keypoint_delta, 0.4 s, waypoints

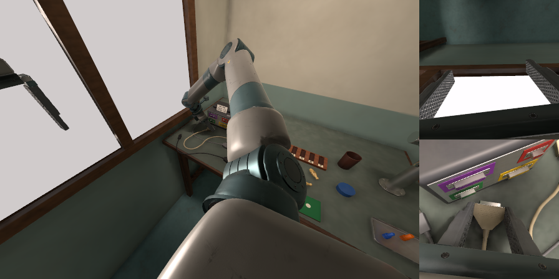R 9 573 755, 46 87 19, 39 -1 -92, 53. L -433 228 247, 0 100 0, -46 0 -89, 128. Camera 593, 0 67 74, 100 0 0

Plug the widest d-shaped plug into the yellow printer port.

R473436466514502476489502489 L500500500500500500500500500
